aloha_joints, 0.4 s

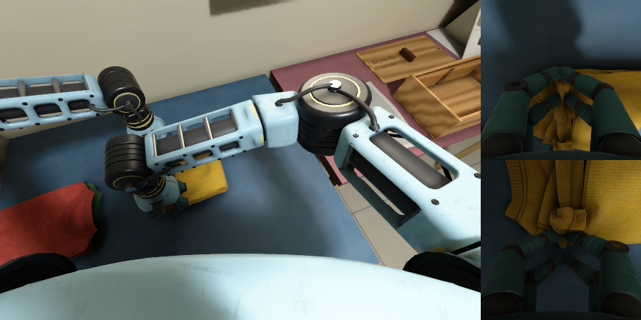R joints 80 -17 -100 87 -99 82 -4, 266 170 801, 0 0 -100, 33 -94 0, 2, tips 19 -7 128, 19 11 128, -19 8 130, -19 -3 130. L joints 94 57 -113 115 -96 72 -12, 419 221 799, 0 0 -100, 33 -94 0, 0, tips 19 4 130, 19 -6 131, -19 -7 129, -19 11 129. Torso joints 629. Base. Head 0 62. Camera 118 2 1310, 47 0 -88, 0 -100 0
[1.645, 0.991, -1.966, 2.005, -1.679, 1.252, -0.205, 0.00, 0.019, 0.004, 0.130, 0.019, -0.006, 0.131, -0.019, -0.007, 0.129, -0.019, 0.011, 0.129, 1.396, -0.299, -1.753, 1.520, -1.731, 1.430, -0.068, 0.02, 0.019, -0.007, 0.128, 0.019, 0.011, 0.128, -0.019, 0.008, 0.130, -0.019, -0.003, 0.130, 0.629, 0.000, 0.000, 0.000, -0.002, 1.077]

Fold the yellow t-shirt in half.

[1.648, 1.020, -1.969, 2.019, -1.684, 1.254, -0.219, 0.41, 0.019, 0.031, 0.131, 0.019, -0.032, 0.131, -0.019, -0.033, 0.131, -0.019, 0.033, 0.131, 1.392, -0.327, -1.752, 1.488, -1.730, 1.431, -0.070, 0.44, 0.019, -0.032, 0.131, 0.019, 0.033, 0.131, -0.019, 0.031, 0.131, -0.019, -0.031, 0.131, 0.629, 0.000, 0.000, 0.000, -0.002, 1.077]
